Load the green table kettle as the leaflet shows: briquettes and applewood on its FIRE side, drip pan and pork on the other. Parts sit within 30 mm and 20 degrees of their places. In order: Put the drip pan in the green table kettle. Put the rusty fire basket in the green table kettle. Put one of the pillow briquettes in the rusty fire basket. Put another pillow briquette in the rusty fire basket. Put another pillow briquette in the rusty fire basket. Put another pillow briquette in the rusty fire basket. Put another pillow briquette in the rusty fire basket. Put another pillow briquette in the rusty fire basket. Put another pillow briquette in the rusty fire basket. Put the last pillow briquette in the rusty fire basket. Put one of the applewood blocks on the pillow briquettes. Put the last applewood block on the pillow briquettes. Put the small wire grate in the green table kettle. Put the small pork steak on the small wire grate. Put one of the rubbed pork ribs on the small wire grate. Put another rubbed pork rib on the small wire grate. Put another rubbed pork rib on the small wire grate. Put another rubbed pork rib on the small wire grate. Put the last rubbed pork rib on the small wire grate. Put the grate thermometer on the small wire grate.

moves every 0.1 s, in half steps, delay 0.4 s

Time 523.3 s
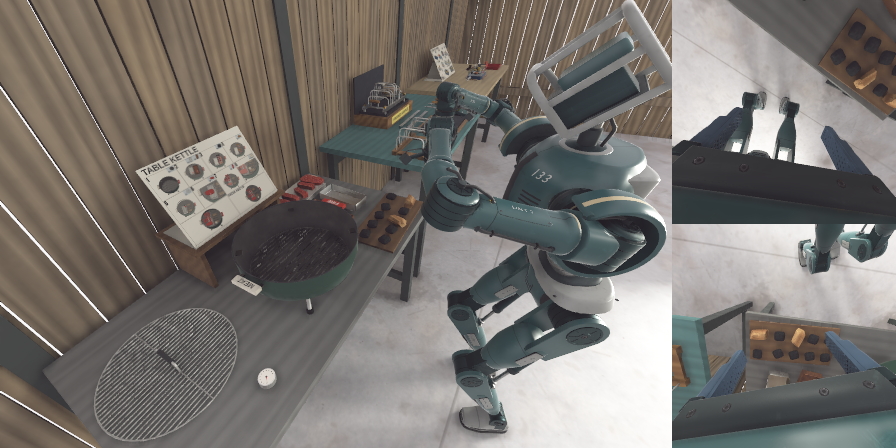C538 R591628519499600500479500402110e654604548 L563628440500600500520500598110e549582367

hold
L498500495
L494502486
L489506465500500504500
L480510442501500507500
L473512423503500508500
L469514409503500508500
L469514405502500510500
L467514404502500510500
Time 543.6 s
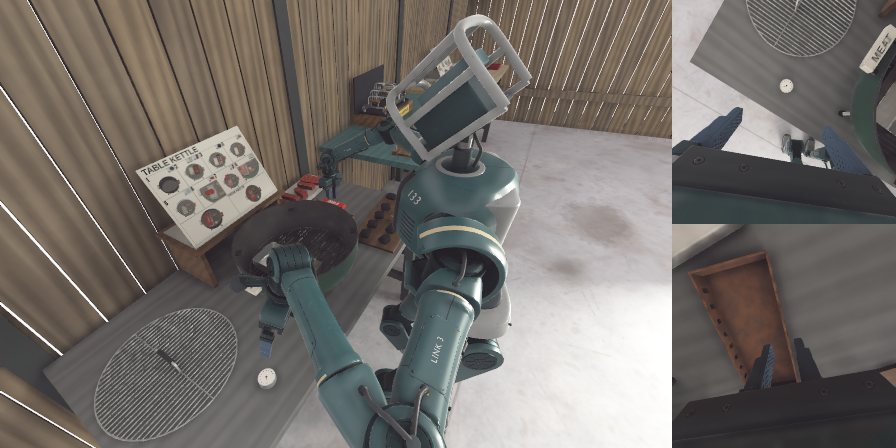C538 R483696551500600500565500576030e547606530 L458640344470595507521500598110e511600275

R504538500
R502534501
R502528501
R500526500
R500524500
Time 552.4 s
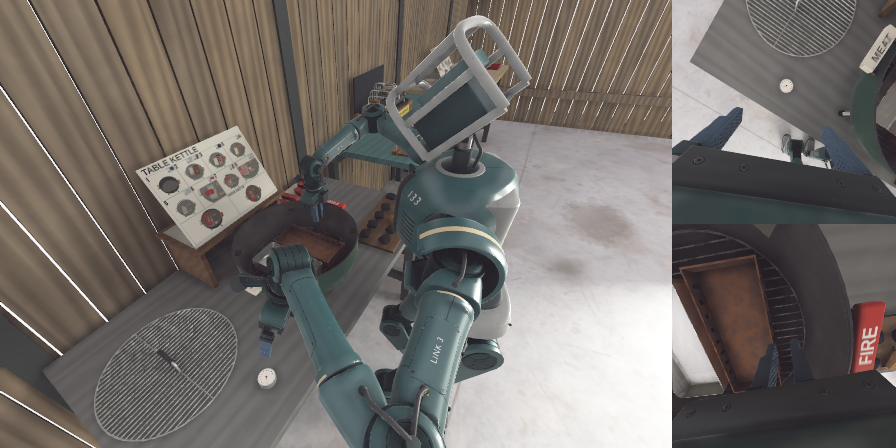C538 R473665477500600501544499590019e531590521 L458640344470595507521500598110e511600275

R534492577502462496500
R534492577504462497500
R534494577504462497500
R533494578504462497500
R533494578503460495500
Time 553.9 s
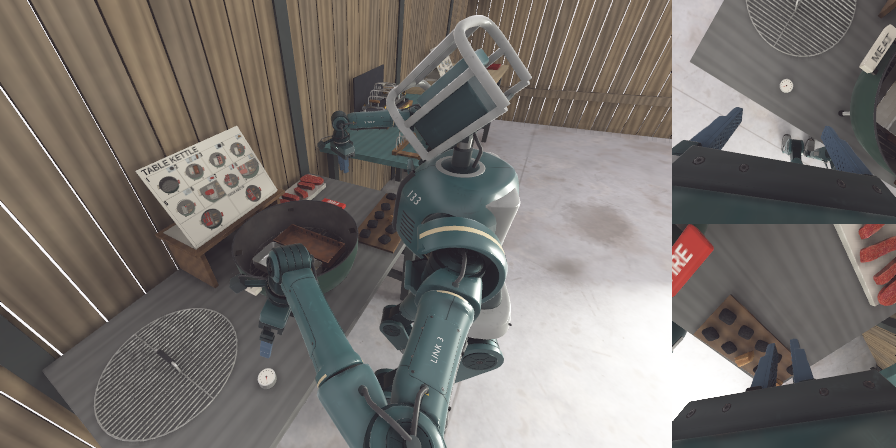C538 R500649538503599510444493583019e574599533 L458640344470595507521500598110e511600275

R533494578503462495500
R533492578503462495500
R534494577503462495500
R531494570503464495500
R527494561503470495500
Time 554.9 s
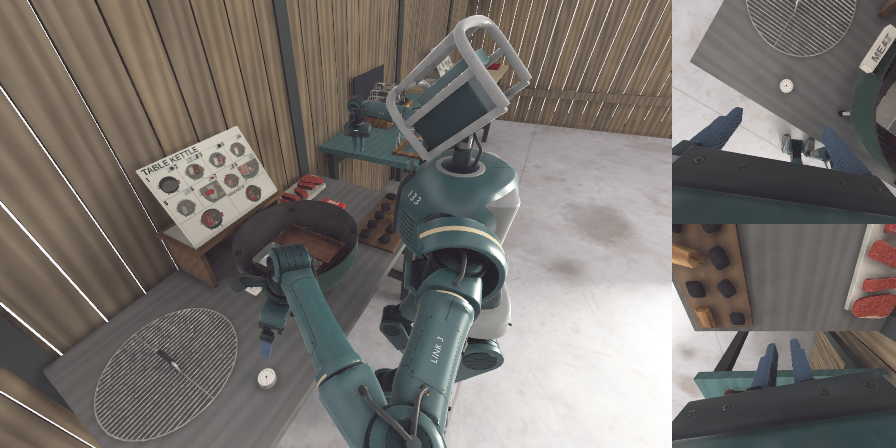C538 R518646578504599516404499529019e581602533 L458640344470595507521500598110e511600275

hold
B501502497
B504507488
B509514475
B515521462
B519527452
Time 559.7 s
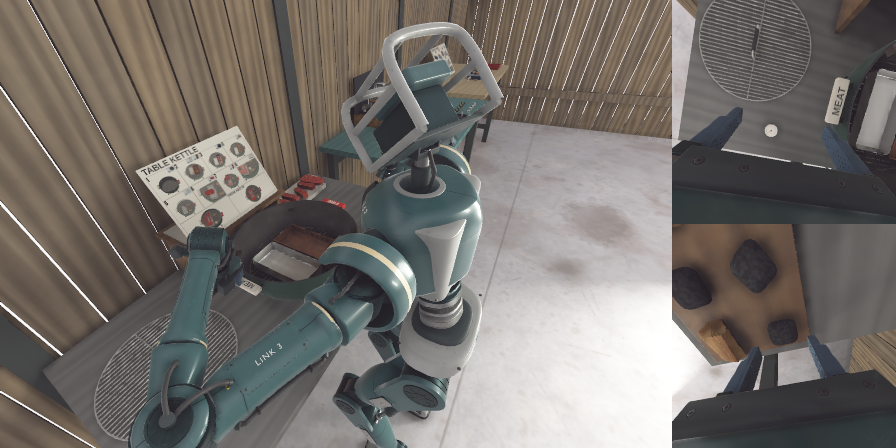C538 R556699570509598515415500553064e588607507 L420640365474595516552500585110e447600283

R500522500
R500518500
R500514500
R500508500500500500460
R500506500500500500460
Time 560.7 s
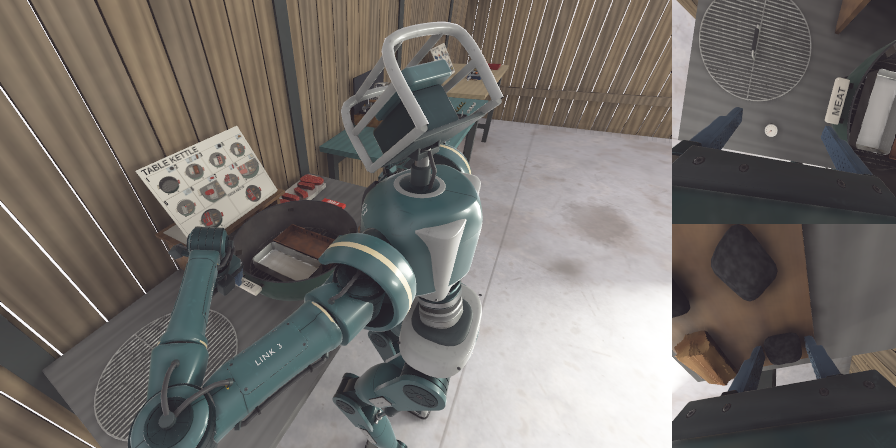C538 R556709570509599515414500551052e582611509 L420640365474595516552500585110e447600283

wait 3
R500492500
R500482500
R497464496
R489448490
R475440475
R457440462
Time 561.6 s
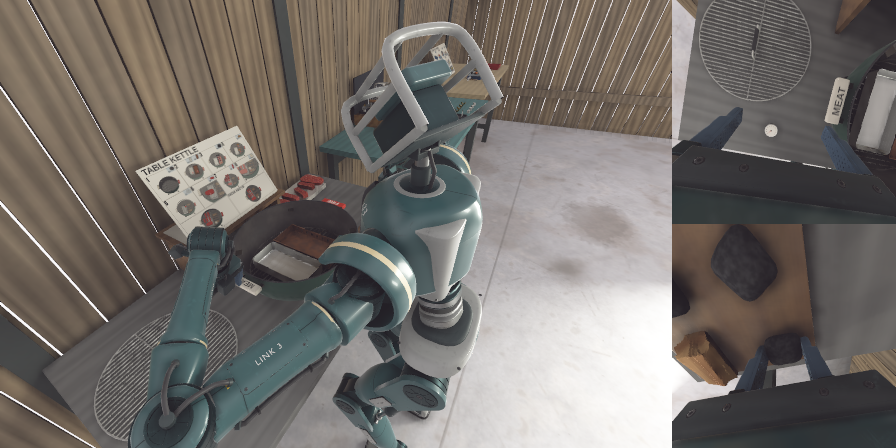C538 R556708570509599515414500551045e582610508 L420640365474595516552500585110e447600283

R440444446
R430450436498502499500
R426452434
R424452433
R423454432
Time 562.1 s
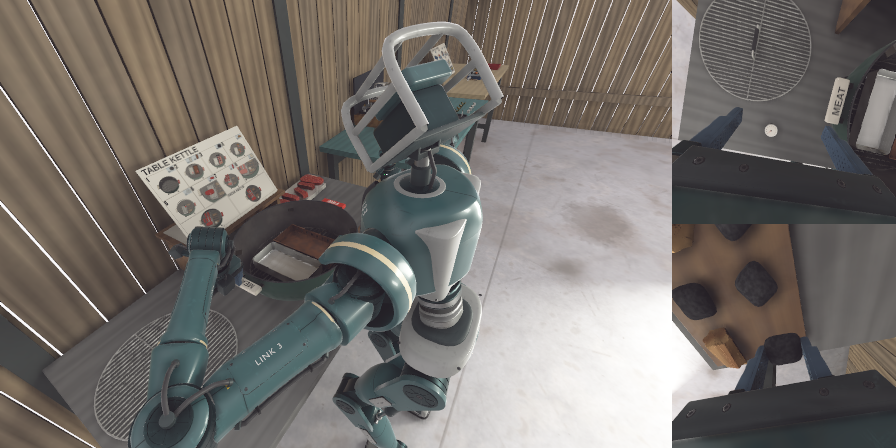C538 R551695565509598515414500551045e590606506 L420640365474595516552500585110e447600283

R423454432
R424454433
R424452433
R424452433500502500500
R425452432
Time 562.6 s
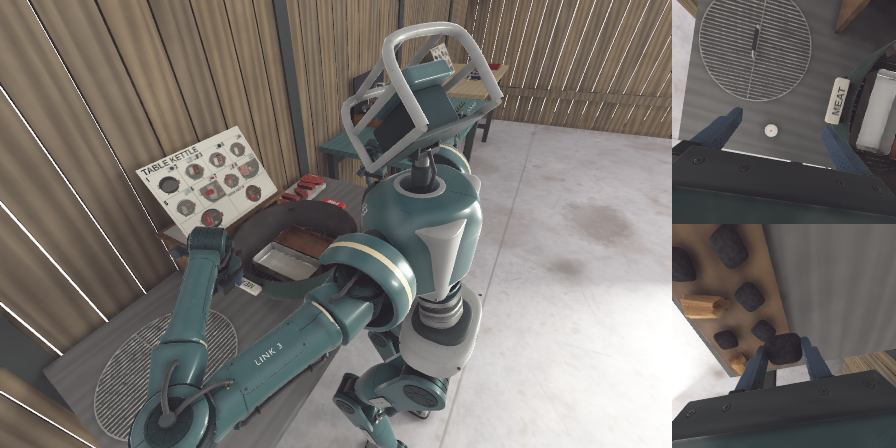C538 R532682548509598515415500552045e590604506 L420640365474595516552500585110e447600283

R425452432e438476510
R423452432
R423452432
R424454433
R424456433
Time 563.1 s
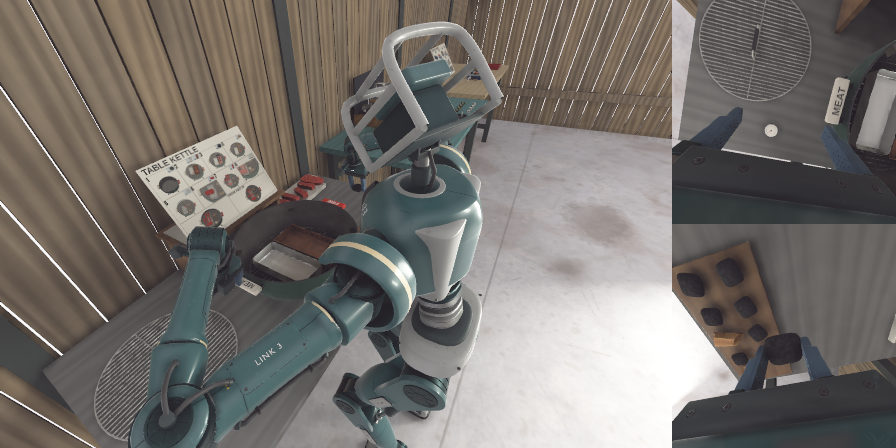C538 R511669530509598515415500553045e580601509 L420640365474595516552500585110e447600283

R423460432500502500500
R419470431e410476487
R417482430e408478481
R418496428
R420510429
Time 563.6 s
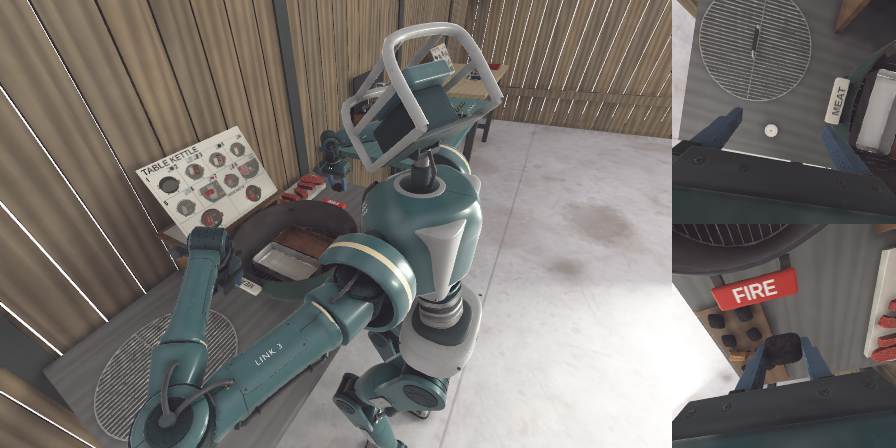C538 R491657512509598515415500553045e561594511 L420640365474595516552500585110e447600283

R423526432
R426540434500502500500
R430556439
R436566446
R448566457
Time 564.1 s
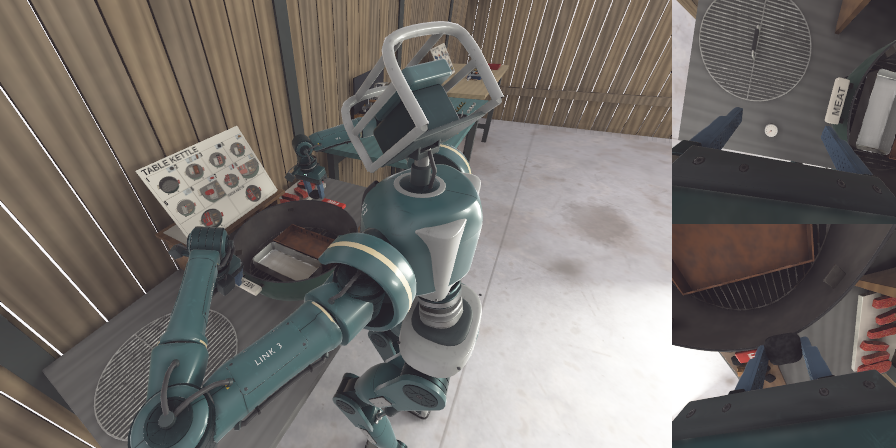C538 R469653492509598515416500554045e536591505 L420640365474595516552500585110e447600283

R461558466
R477542479
R489526492
hold
hold
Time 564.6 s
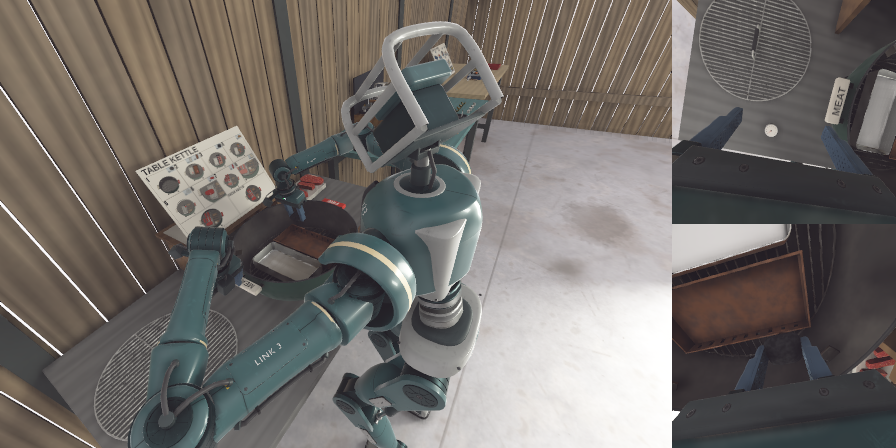C538 R452668477510598514416501555045e516598495 L420640365474595516552500585110e447600283

R502500501
hold
R500500500
hold
R500504500
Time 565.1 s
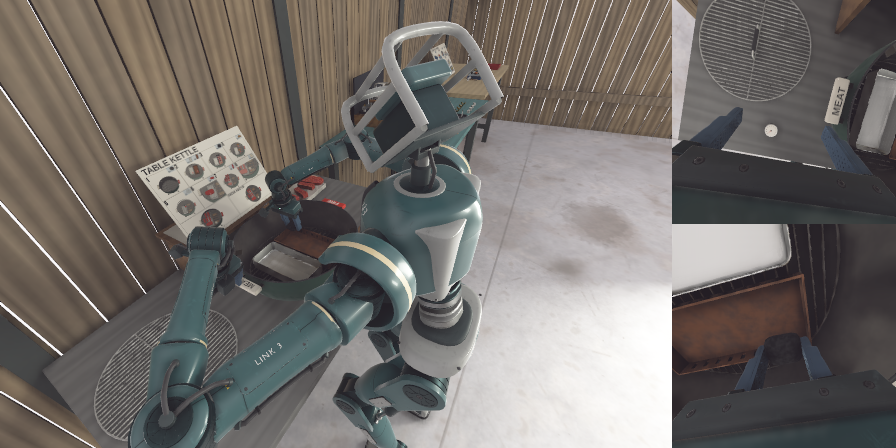C538 R448674474509599514416500555045e512602492 L420640365474595516552500585110e447600283

R500510500
R500518500
R499524502
R499526502
R500526500
R502526501
R503526504
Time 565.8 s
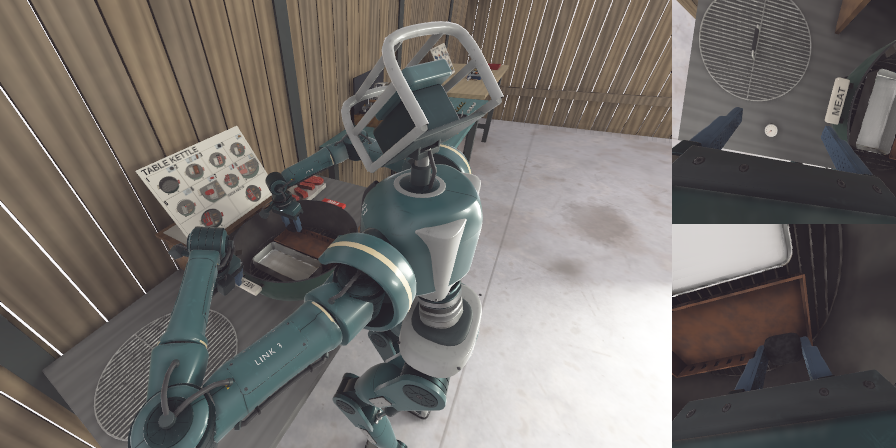C538 R448676474510599514416500555045e512603492 L420640365474595516552500585110e447600283

R503522506
R503516506
R503508504
hold
hold
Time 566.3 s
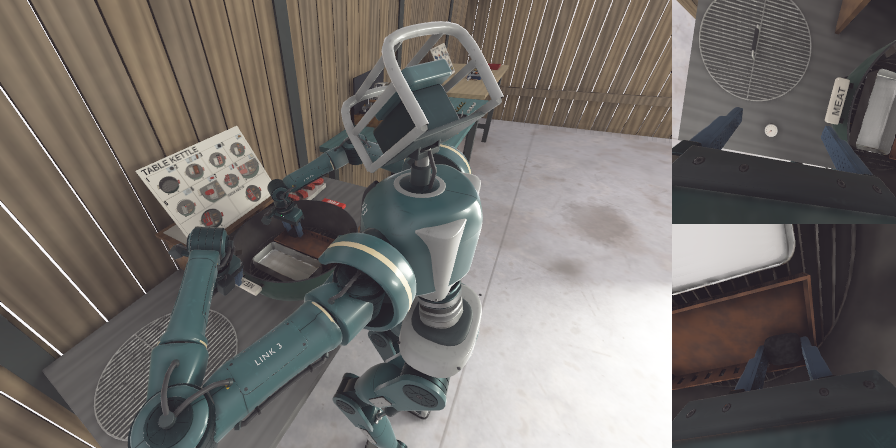C538 R449683475510599514416500555045e511607491 L420640365474595516552500585110e447600283

R500500500500500500500
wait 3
R500500500500500500510
R500500500500500500508
hold
hold
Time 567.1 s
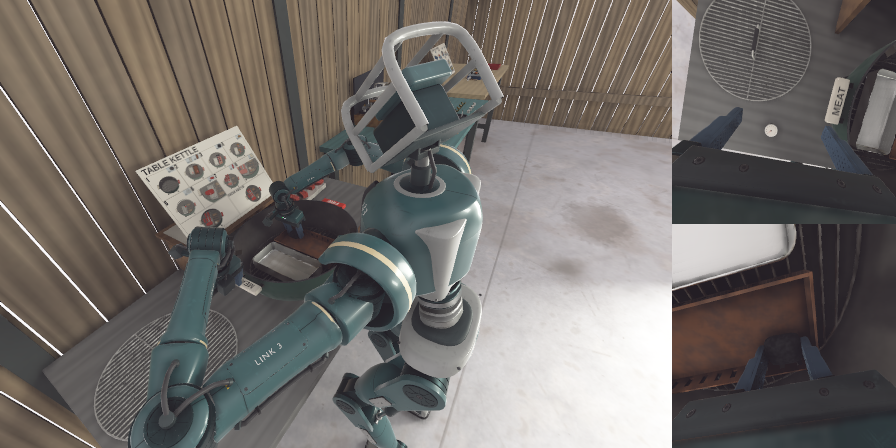C538 R449685475509599514416500554045e512608491 L420640365474595516552500585110e447600283

R499498502
R501492503
R504480502501500498500
R507460504
R514444507500500500500
R530434516
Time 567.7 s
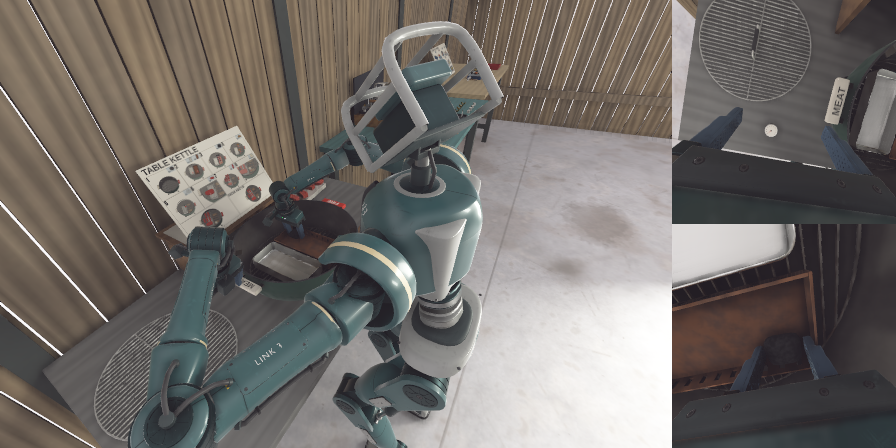C538 R449685475509599514416500554053e512608491 L420640365474595516552500585110e447600283

R549432523497498501511
R566432533
R576438540497500501500
R582444543495500502500
R587454545
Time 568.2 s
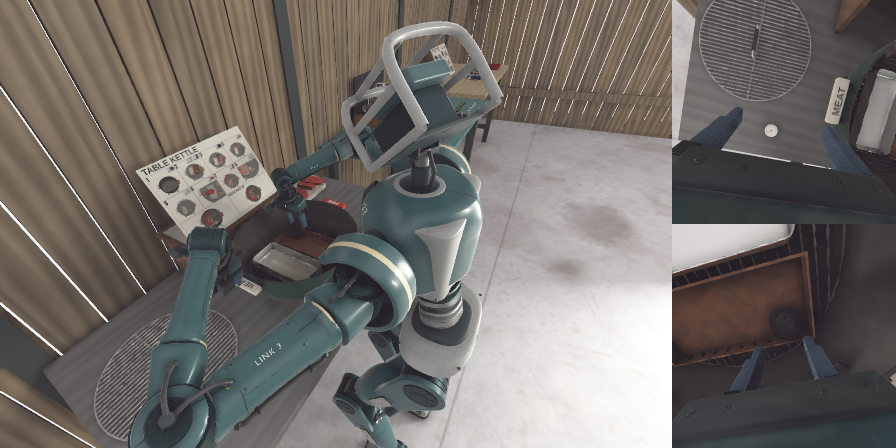C538 R454671478509599515416500554053e516601495 L420640365474595516552500585110e447600283

R591468546497500501500
R595482547496498500500
R596498550496498500500
R594512549496500500500e610510510
R592526548497500501500e607514502
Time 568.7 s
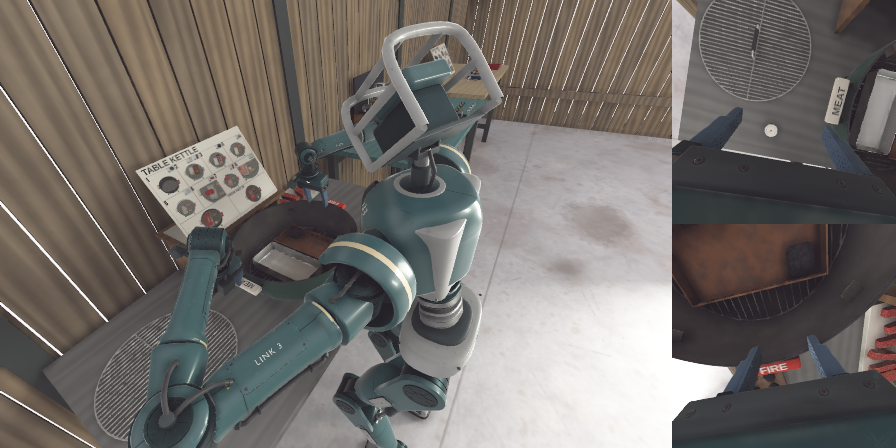C538 R475657489507599512416499554064e539594507 L420640365474595516552500585110e447600283

R590534547497500501500
R591542546496500500500
R590546545496498503500
R589546546
R589546546497500501500
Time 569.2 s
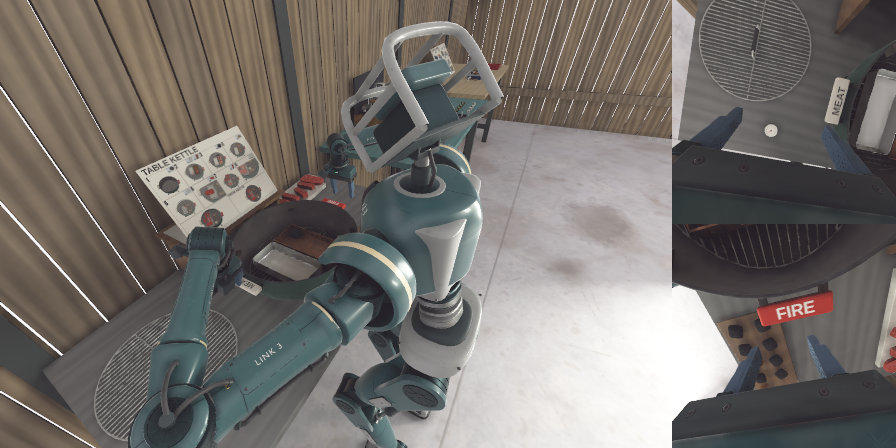C538 R500659502505599509415500553064e568596511 L420640365474595516552500585110e447600283

R587546545496500500500
R589546546496500503500
R590546545496500503500
R589546546
R587546545497498501500e545508465
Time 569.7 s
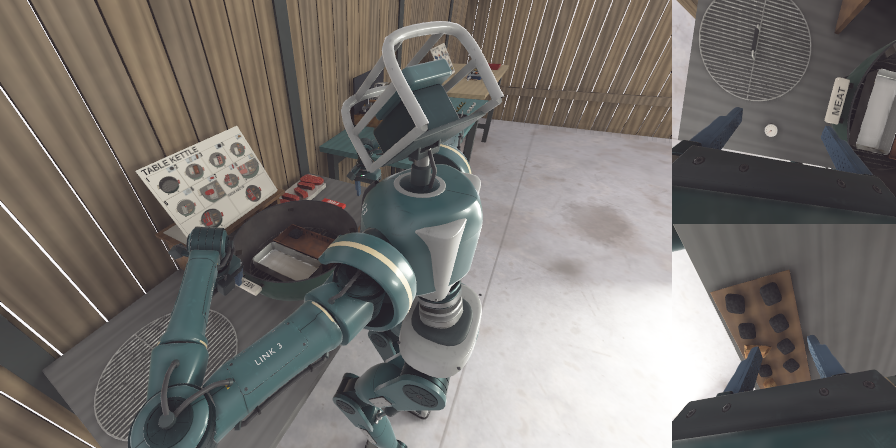C538 R524671515504600506415500552064e594603505 L420640365474595516552500585110e447599283

R587546545e542510468
R587546545498500504500
R582546543496500503500
R569544536
R550538526
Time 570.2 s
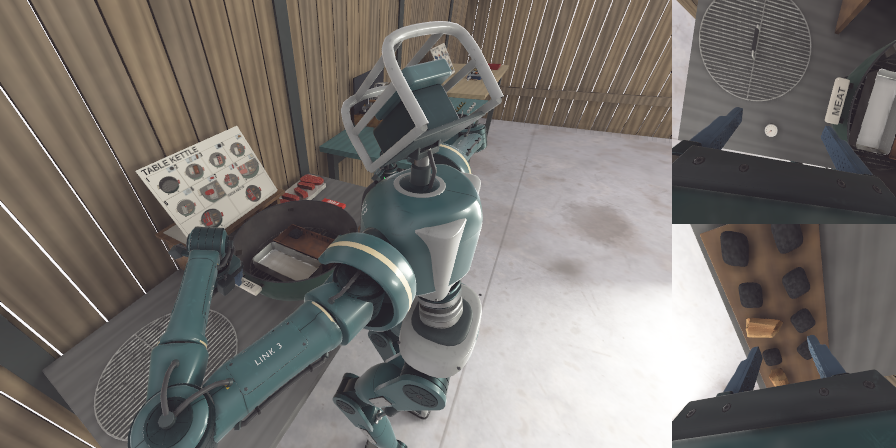C538 R548683527502600502414501551064e610605495 L420640365474595516552500585110e447599283

R528526515
R512516506
hold
hold
hold
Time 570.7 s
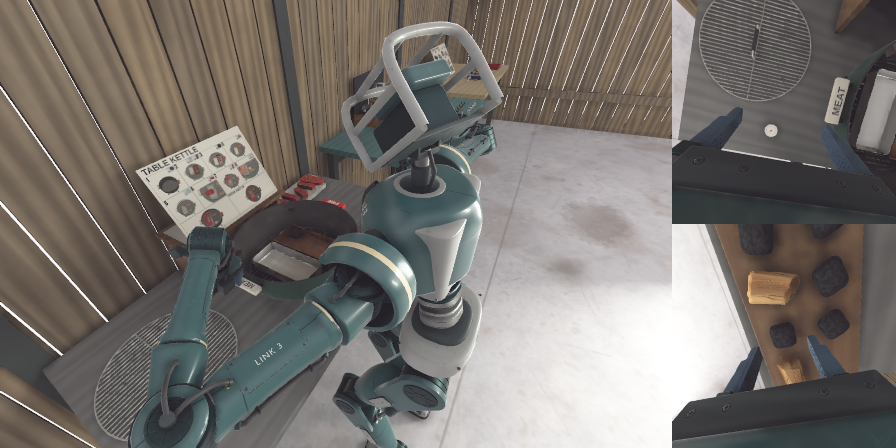C538 R565693536501600501414500551064e616606491 L420640365474595516552500585110e447600283

R499506502
R499514502499498502500
R498524499
R498530499
R499530502
R502526501
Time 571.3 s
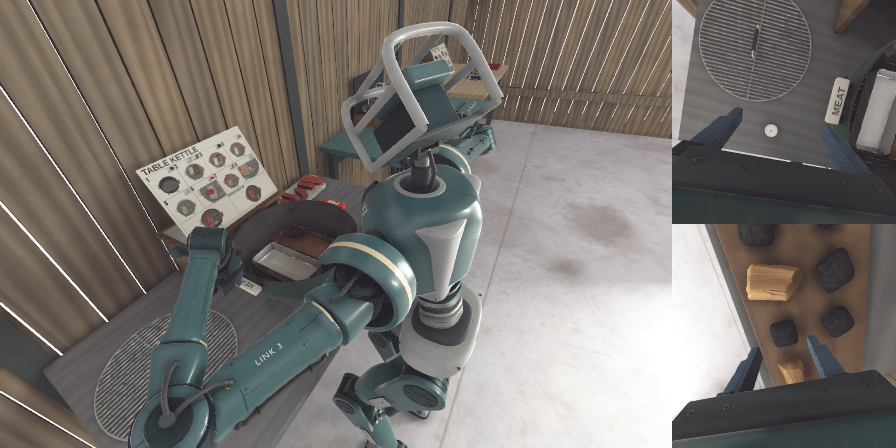C538 R566696537501600501414500551064e615606491 L420640365474595516552500585110e447600283

R500524500
R500522500
R500520500
R502520501
R499516502
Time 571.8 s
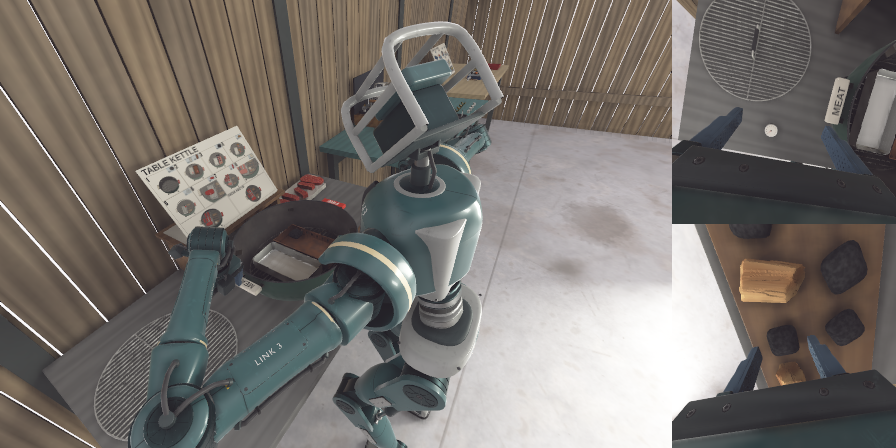C538 R566703537500600500413500550064e612606494 L420640365474595516552500585110e447600283

R500512500500500500460
R500506500500500500460
R500504500500500500460
R500502500500500500460
R500500500500500500460
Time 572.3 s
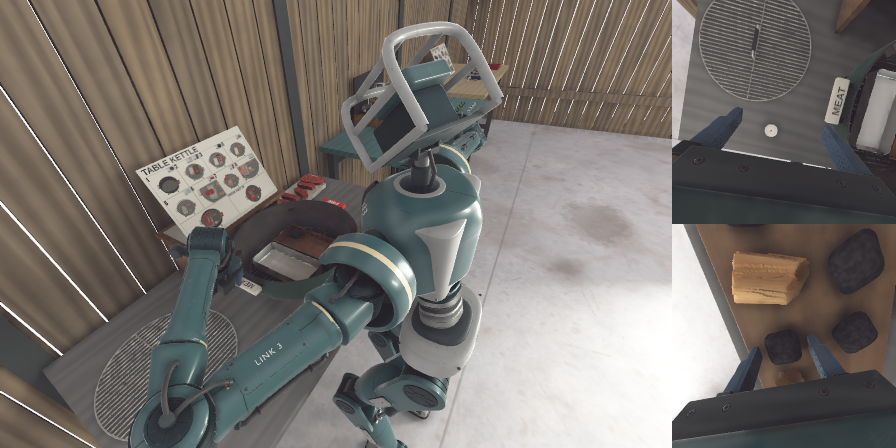C538 R566708537500600500413500550064e608606497 L420640365474595516552500585110e447600283

R500500500500500500490
R500500500500500500490
R500500500500500500490
hold
hold
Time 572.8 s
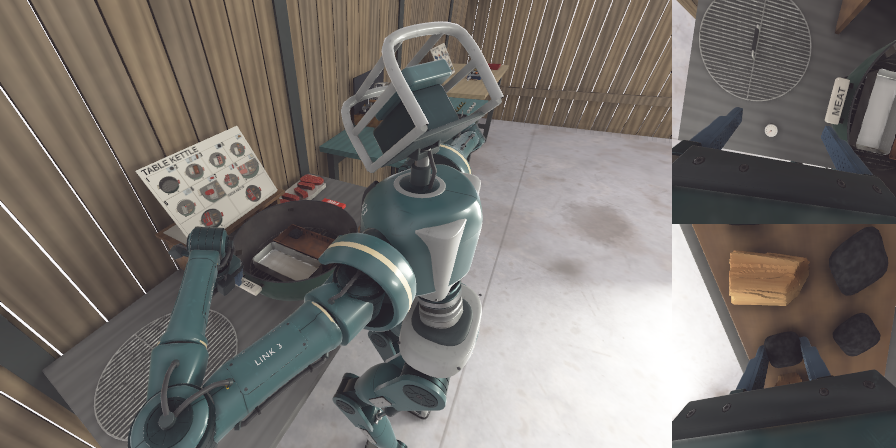C538 R566710537500600500413500550043e608606497 L420640365474595516552500585110e447600283

R500492500
R500482500
R497464496e520492488
R490448493e524490485
R475438483
R457436471
R440438460
R430442452
R423444448
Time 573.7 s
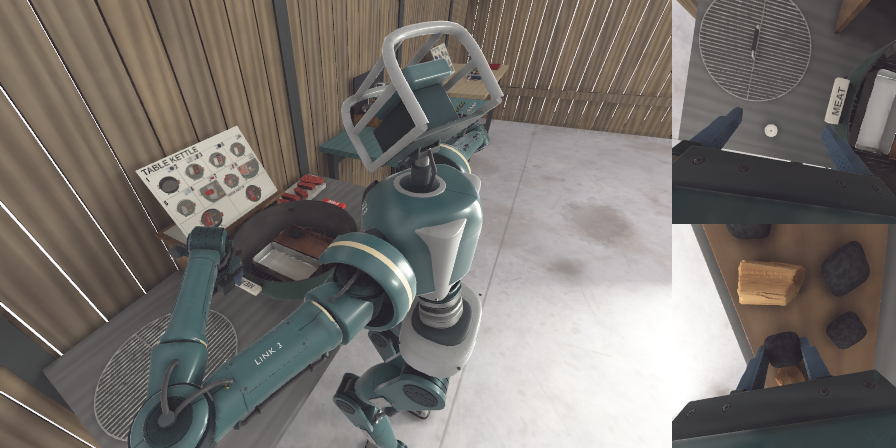C538 R565702536500600500413500550043e611605494 L420640365474595516552500585110e447599283

R421444448
R421444448498502499500
R422442446
R422444446
R421444448
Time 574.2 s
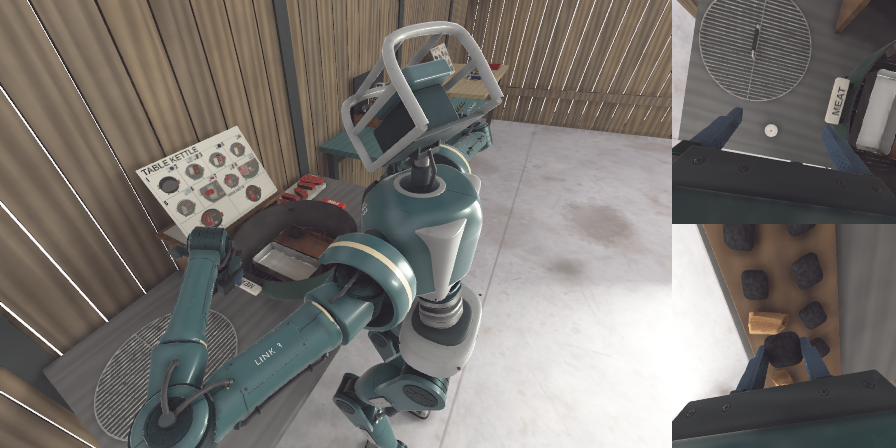C538 R549686525500600501414500550043e612604494 L420640365474595516552500585110e447599283

R421444448
R423444448500502500500
R423444448
R421446448e422482529 Le502500501
R421454445e415474525
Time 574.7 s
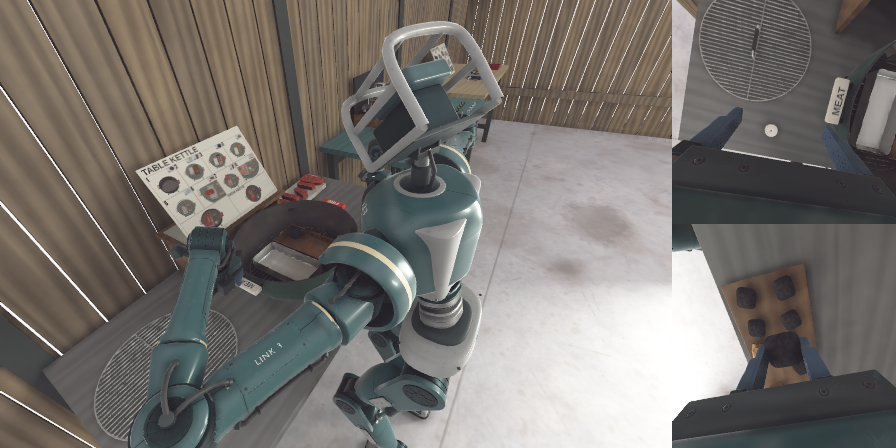C538 R530672512500600500414500551043e602604501 L420640365474595516552500585110e447599283

R416462445
R415476442500502500500
R412490440
R412506440
R412518443499502502500
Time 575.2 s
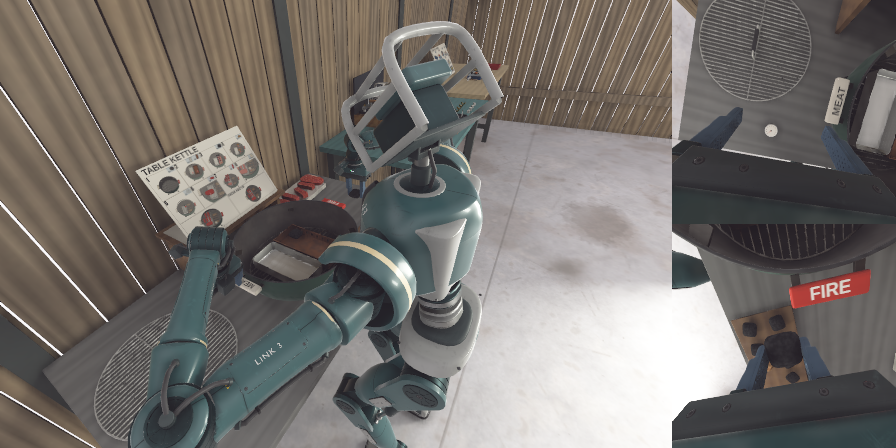C538 R507656497500600500415500552043e582600509 L420640365474595516552500585110e447599283

R418534446
R421546448
R425556449e409516475
R428560453
R439558461
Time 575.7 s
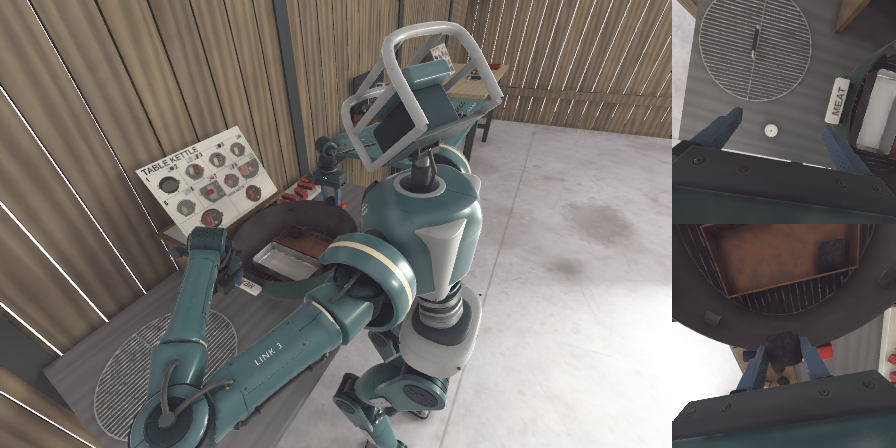C538 R484655481500600500415500553043e554598510 L420640365474595516552500585110e447599283

R455554470500502500500
R473538483
R488522494
R496510498
R500504500
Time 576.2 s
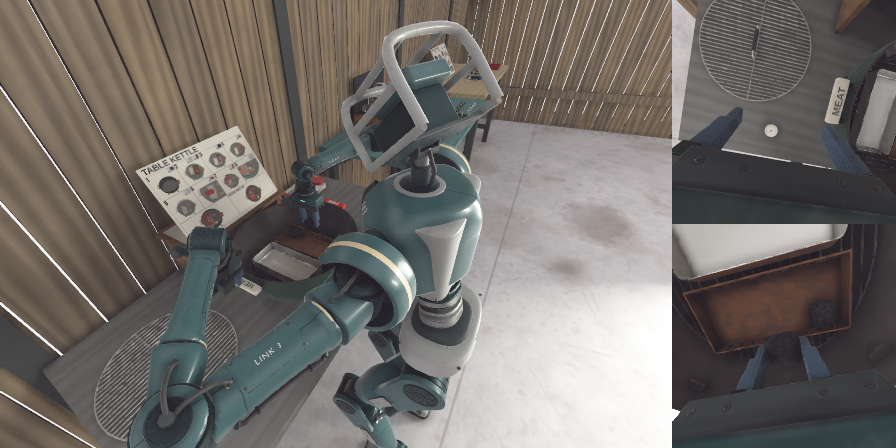C538 R465669468500600500416501554043e530603504 L420640365474595516552500585110e447599283

hold
hold
R500500500495500504500
R500500500492500507500
R500502500485500510500
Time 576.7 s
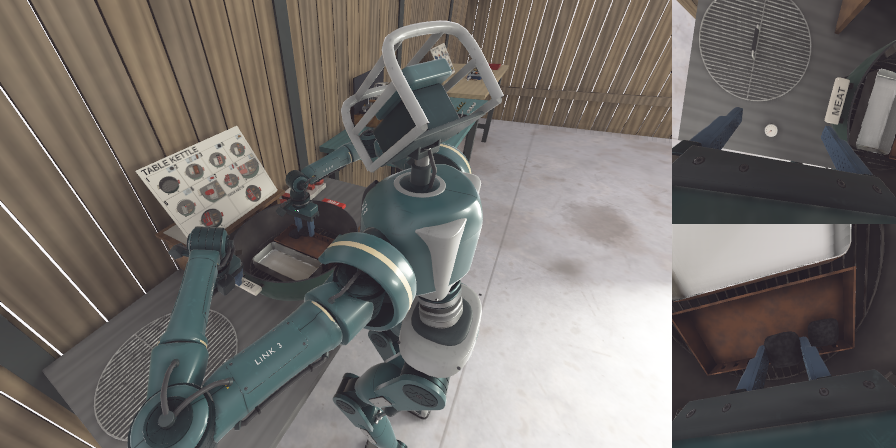C538 R461675465500600500416501554043e526606501 L420640365474595516552500585110e447599283

R498502499479500514500
R498504499476500515500
R496504498476500515500
R497502496476500517500
R499502497477500517500
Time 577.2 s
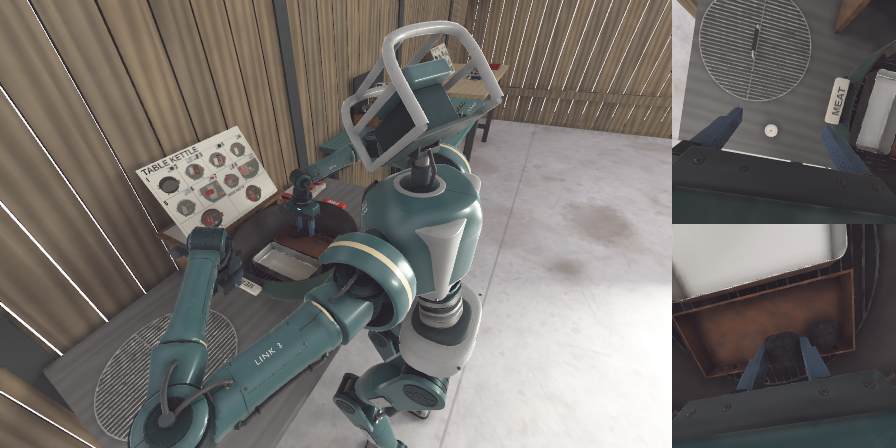C538 R461675465494600492416500554043e529607503 L420640365474595516552500585110e447599283

R499504497478500516500
R498508499480500512500
R498518499486500509500
R500528500493500505500
R500530500
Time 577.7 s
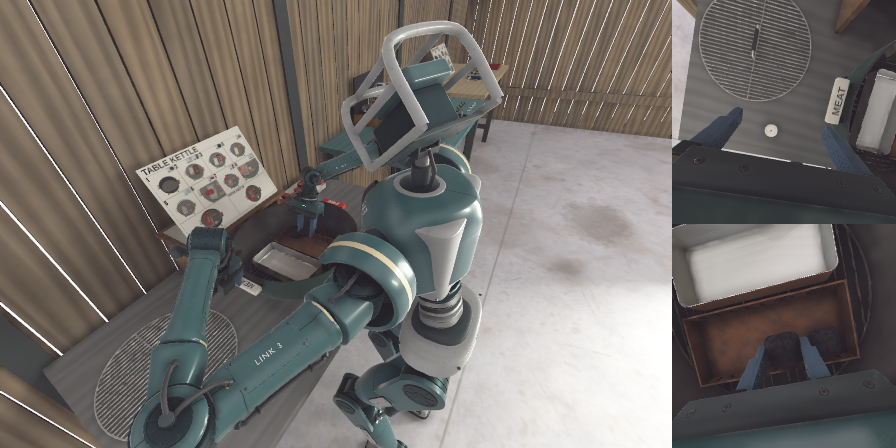C538 R460676465480594471416499554043e540612507 L420640365474595516552500585110e447599283

R500530500
R499528502
R497524505
R493518510
R492522516
